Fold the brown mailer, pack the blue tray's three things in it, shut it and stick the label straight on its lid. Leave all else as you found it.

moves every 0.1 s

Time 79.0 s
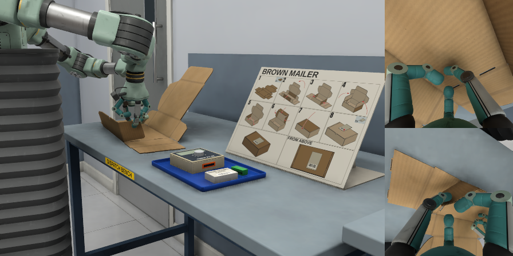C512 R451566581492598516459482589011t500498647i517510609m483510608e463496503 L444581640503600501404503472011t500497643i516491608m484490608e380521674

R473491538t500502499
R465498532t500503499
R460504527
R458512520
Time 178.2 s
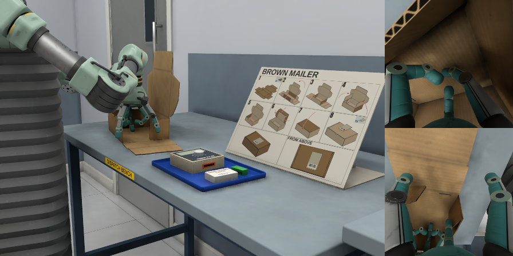C512 R449571580496600508400496497142t500418647i571541647m429540647e445531509 L442582632505600491465510593015t500492641i517491608m483490609e375536663

R510499499e501499500
R527499495m499502499e503497498
R539498488e504496493
R541499479
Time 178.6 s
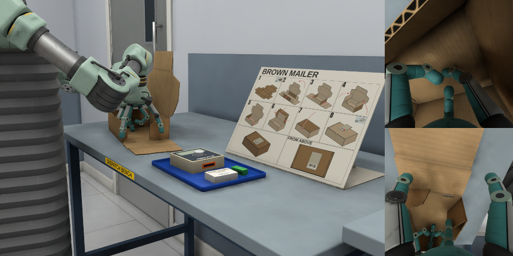C512 R455571579496600507400496497142t500418647i571541647m429541646e445530508 L442582632505600491465510593015t500491641i517491608m483490609e375536663

R535499470
R528499463500502500500
R521499463500507499500
R517499468501514498500e497501470
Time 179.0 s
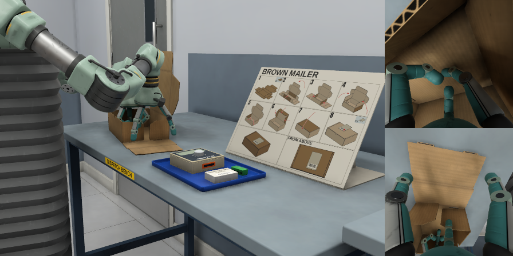C512 R464571570495600508400496498142t500418647i571541647m428541646e446529499 L442582632505600491465510593015t500492641i517491608m483490609e375536663

R516499480501522496500m501500500e496502480
R517498492502528495500e496503490
R518498501502532495500e498502498
R514498506503532494500
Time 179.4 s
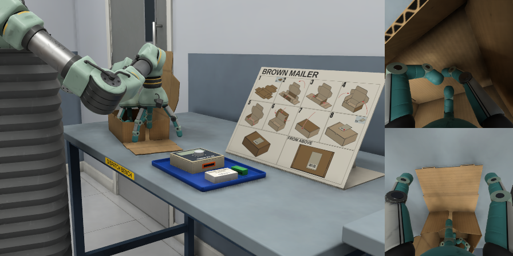C512 R471570563503599510403500526142t500418647i571541647m429541646e445530494 L442582632505600491465510593015t500492641i517491608m483490609e375536663

R501499514503525493500
R488500522502516491500
R480500530500508489500
R480499536499503488500e494509531
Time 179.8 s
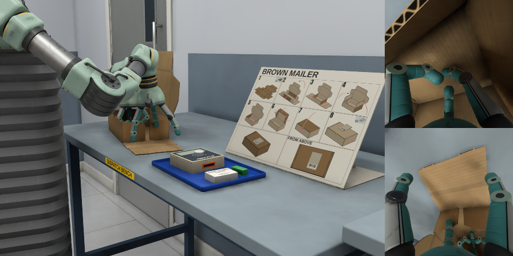C512 R470570567512599511412506546142t500418647i571541647m430541646e444531498 L442582632505600491465510593015t500492641i517491608m483490609e375536663

R486498541497501486500
R493498543496501485500m499500500
R501498542496501483500
R507498539496501483500
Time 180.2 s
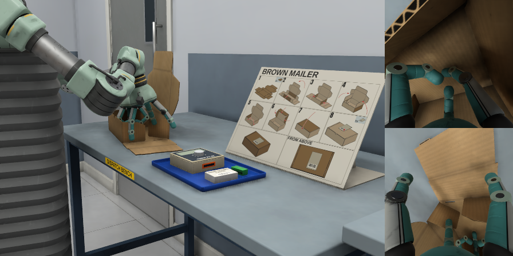C512 R467570581529595507415523548142t500418647i571541647m430541647e443533510 L442582632505600491465510593015t500492641i517491608m483490609e375536663

R512498532497501485500
R514499525497501488500
R512499516m498501500
R506500506500501498500
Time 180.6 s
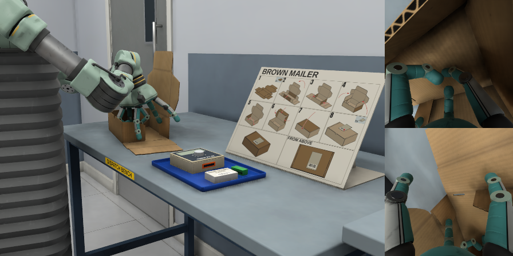C512 R471569590543590503420536547142t500418647i571541647m431542647e442532520 L442582632505600491465510593015t500492641i517491608m483490609e375536663

R495499491501500505500m496500499
R487500476503499512500m494499498
R485500463504499517500
R489501455505499519500m497499499
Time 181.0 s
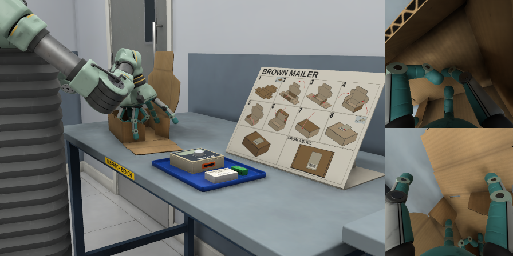C512 R469569586537593505417530548142t500418647i571541647m428542647e443533514 L442582633505599491465510593015t500491641i517491608m483490609e375536663

R500501452504499519500m499499500e503499450
R509501454504500517500m500499500
R515499459503506516500m502500501
R516496466503514515500
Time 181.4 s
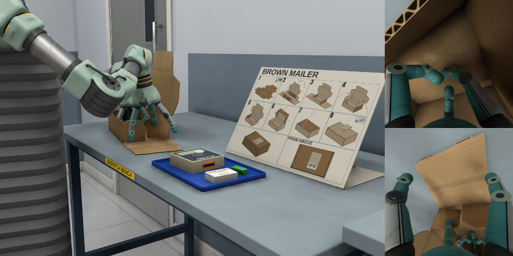C512 R468570570516598510413509549142t500418647i571541647m427541646e444532499 L442582632505600491465510593015t500492641i517491608m483490609e375536663

R511493475502522514500
R505491481502528513500m501500500
R501491485502532512500
R500492485502533512500e507488485
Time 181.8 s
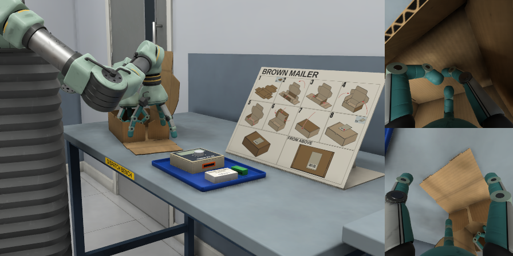C512 R471568562504599510429495571142t500418647i571541647m429541647e447527492 L442582632505600491465510593015t500492641i517491608m483490609e375536663

R502496481501534511500e504491483
R506503476499532510500e500495481
R515516468497523506500
R520526465495514502500
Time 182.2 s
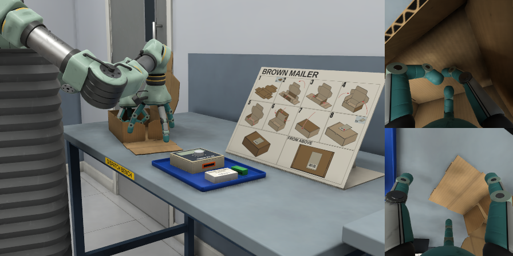C512 R472568555497599510459489590142t500418647i571541647m429541647e447525486 L442582632505600491465510593015t500492641i517491608m483490609e375536663

R516524472495506500500
hold
R504505494
hold
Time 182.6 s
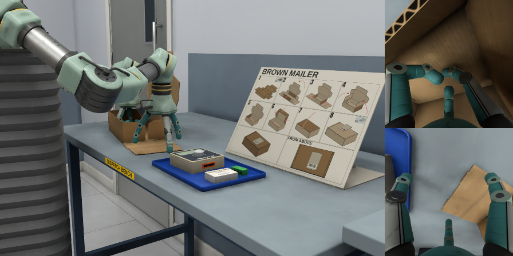C512 R476574548497600507463493593142t500418647i571541647m429541647e445527483 L442582632505600492465510593015t500492641i517491608m483490609e375536663

hold
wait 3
R501500503
hold
R501500504
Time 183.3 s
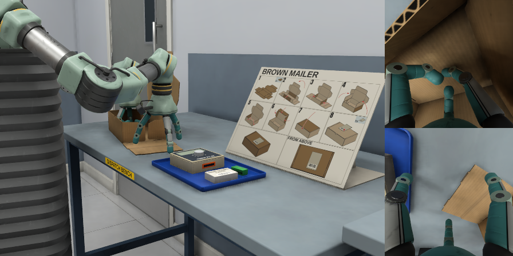C512 R477574548497600506463493593142t500418647i571541647m429541647e445527484 L442582632505600492465510593015t500492641i517491608m483490609e375536663

hold
hold
hold
hold
Rt500512505i494497503m506497503
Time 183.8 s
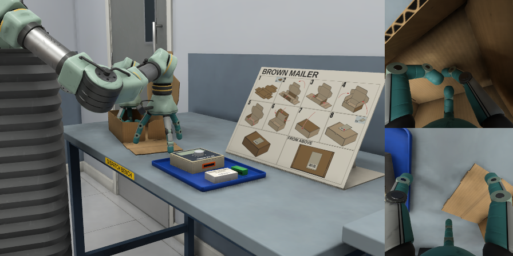C512 R477574548497600506463493593142t500418647i571541647m429541647e445527484 L442582632505600491465510593015t500492641i517491608m483490609e375536663

Rt500544511i481491507m516491507
Rt500575505i461481510m535479510
Rt500594484i452477507m546473507
Rt500573476i456478502m542475503
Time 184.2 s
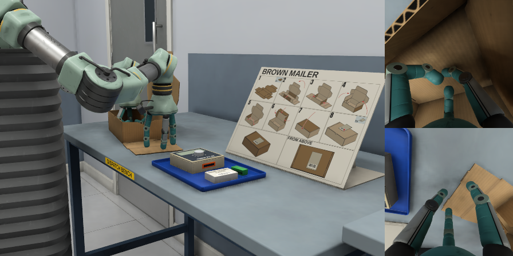C512 R477574548497600506463493593040t500504649i533523657m465520657e445527484 L442582632505600491465510593015t500492641i517491608m483490609e375536663

Ri472486499m528484499
Ri491496499m508495499
Ri497498498m504498498
Rt500492505i497496489m505497489
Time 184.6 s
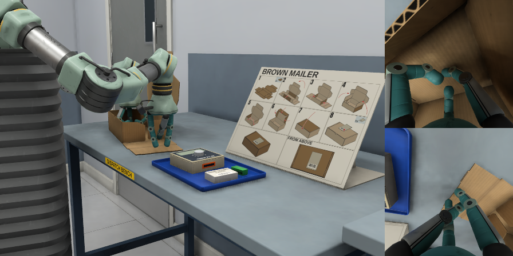C512 R477574548497600506463493593030t500529634i514513655m482510655e445527484 L442582632505600491465510593015t500492641i517491608m483490609e375536663

Rt500480511i496494471m506497471
Rt500472514i502497460m500500460
Rt500478509i507501466m495504466
Rt500483507i504504476m496505477
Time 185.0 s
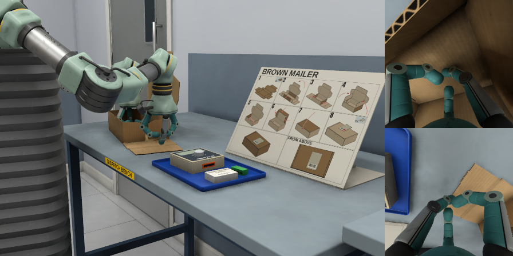C512 R477574548497600506463493593008t500504646i514507615m486507615e445527484 L442582632505600491465510593015t500492641i517491608m483490609e375536663

Ri503503492m497503492
Rt500498500i502502497m498501497
R500500501i501501498m499501497
R500505502
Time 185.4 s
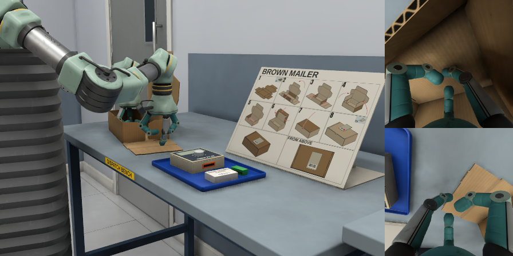C512 R477575548497600506463493593010t500501646i516510609m484509609e445527484 L442582632505600491465510593015t500492641i517491608m483490609e375536663

R500513503m500500498
R499519504t500499500i500500499
R499521504
R499517504
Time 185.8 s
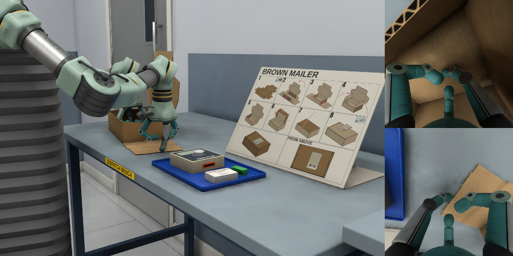C512 R477580549497600506463493593010t500500646i516510608m484509608e444529485 L442582632505600491465510593015t500492641i517491608m483490609e375536663

hold
hold
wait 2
R499500502t500499501
R498500504
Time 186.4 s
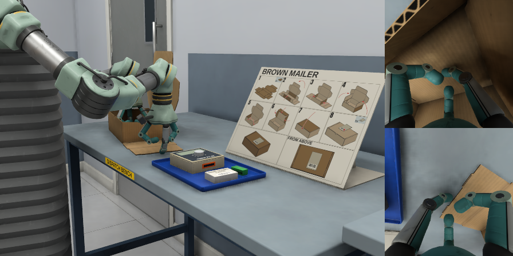C512 R477582549498600506463493593010t500501646i516510608m484509608e443531486 L442582632505600492465510593015t500492641i517491608m483490609e375536663

R497500508
R496500511t500499501
R495500513
R495500512e498504510
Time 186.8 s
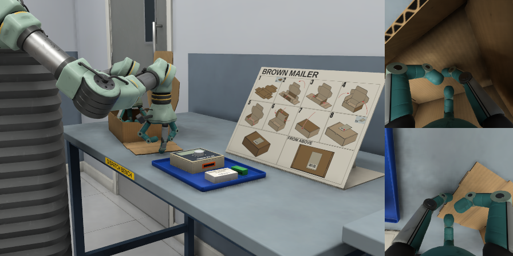C512 R476582552498600506463493593010t500500646i516510608m484509608e443531488 L442582632505600492465510593015t500492641i517491608m483490609e375536663

R496500509t500499501e498504508
R497501507t500500501
hold
Rt500502499 Lt500542516
